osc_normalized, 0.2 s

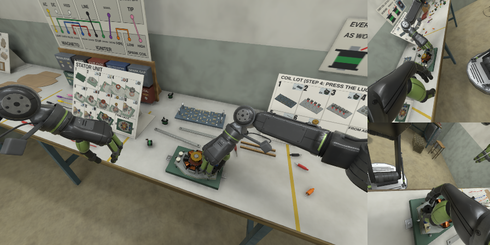R 447 -68 862, 1 1 -100, -58 81 1, 31, tips 15 24 124, 23 70 125, 6 70 125, -10 40 66, -21 39 59. L 361 253 1005, -1 1 -100, -36 93 1, 24, tips 15 -27 124, 24 -66 125, 6 -66 126, -10 -41 66, -21 -39 60. Base. Head 6 41. Camera 106 9 1381, 75 7 -66, 10 -100 0

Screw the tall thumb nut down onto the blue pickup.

[-0.008, 0.000, -0.005, -0.010, -0.001, 0.632, 0.37, 0.000, 0.000, 0.000, 0.000, 0.000, 0.000, 0.000, 0.000, 0.000, 0.000, 0.000, 0.000, 0.000, 0.000, 0.000, 0.000, 0.000, 0.000, 0.000, 0.000, 0.000, 0.50, 0.000, 0.000, 0.000, 0.000, 0.000, 0.000, 0.000, 0.000, 0.000, 0.000, 0.000, 0.000, 0.000, 0.000, 0.000, 0.000, 0.000, 0.000, 0.000, 0.000]
